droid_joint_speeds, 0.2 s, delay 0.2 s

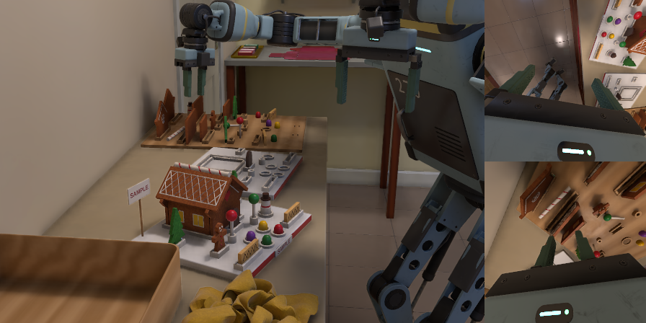R joints 103 62 -68 84 -95 98 83, 544 -443 141, 8 4 -100, -88 -47 -9, 39. L joints 148 58 -100 118 -65 98 -80, 401 271 265, 0 0 -100, 64 -77 0, 110. Torso joints 432. Base. Camera 920 1105 501, -30 -89 -34, -95 32 -1

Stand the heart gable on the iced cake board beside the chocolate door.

[0.25, -0.07, -0.11, -0.87, -0.20, -0.01, 0.63, 0.65, -0.01, 0.00, 0.00, 0.00, -0.01, 0.00, -0.01, 0.00, 0.001, 0.000, 0.000, 0.00]
